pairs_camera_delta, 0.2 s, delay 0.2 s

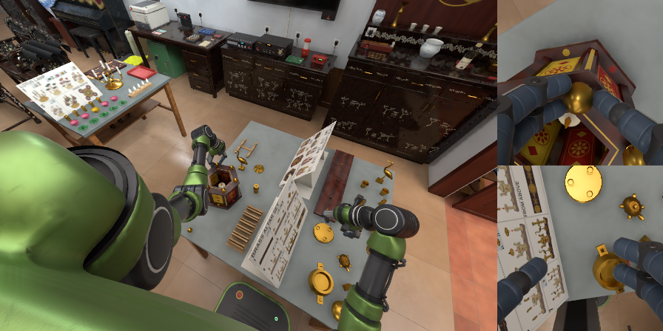R 315 213 685, 10 48 87, 84 43 -34, 53, tips 0 -36 145, 12 35 146, -12 34 146. L -173 -12 1058, -12 65 75, 86 -31 41, 18, tips 0 18 146, 12 -16 147, -12 -18 147. Base. Head 28 53. Camera 1820, 0 -60 -80

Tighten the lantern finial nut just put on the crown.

R: position x=+0 y=+0 z=+0 grip=+1 index index_x=+0 index_y=+0 index_z=+0 middle middle_x=+0 middle_y=+0 middle_z=+0 | L: position x=+2 y=+0 z=+0 rotation rx=-0.1 ry=+16.4 rz=+21.6 grip=-18 thumb thumb_x=+0 thumb_y=-31 thumb_z=-17 index index_x=+0 index_y=+24 index_z=-11 middle middle_x=+0 middle_y=+28 middle_z=-12 | base forward=+0 left=+0 turn_left=+0.0
